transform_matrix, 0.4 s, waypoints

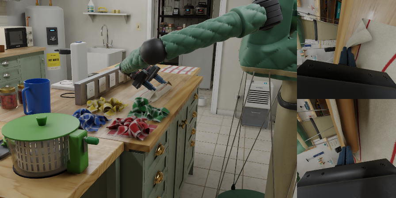R 637 -69 966, -82 0 -57, 57 0 -82, 2. L 640 133 967, -82 0 -57, 57 0 -82, 2. Base. Camera 139 1725 1400, 30 -91 -28, -95 -32 2
right matrix: 0.000 0.573 -0.819 0.637 1.000 0.002 0.001 -0.069 0.002 -0.819 -0.573 0.966; gripper: 0.002
left matrix: -0.001 0.573 -0.819 0.640 1.000 -0.001 -0.002 0.133 -0.001 -0.819 -0.573 0.967; gripper: 0.002
base: 0.000 0.000 0.000

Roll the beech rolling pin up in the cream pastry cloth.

right matrix: 0.000 0.572 -0.820 0.637 1.000 0.002 0.001 -0.067 0.002 -0.820 -0.572 0.966; gripper: 0.000
left matrix: -0.001 0.572 -0.820 0.641 1.000 -0.001 -0.002 0.134 -0.001 -0.820 -0.572 0.965; gripper: 0.000
